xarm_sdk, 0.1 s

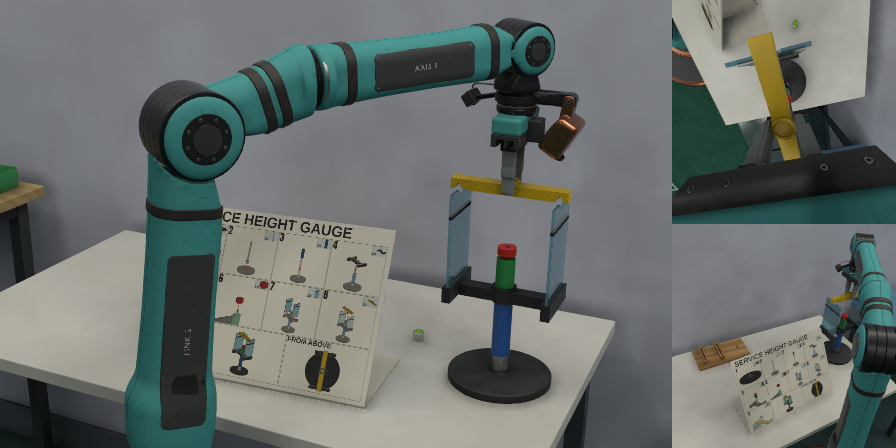R 526 -379 358, 0 0 -100, 100 -5 0, 30. Camera -1015 -723 840, 87 37 -34, 39 -92 0
arm.set_servo_cartesian([526.2, -378.9, 358.1, -179.8, -0.1, 87.2])
arm.set_gripper_position(231)

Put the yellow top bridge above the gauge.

arm.set_servo_cartesian([526.3, -379.0, 348.6, -179.8, -0.1, 87.2])
arm.set_gripper_position(0)
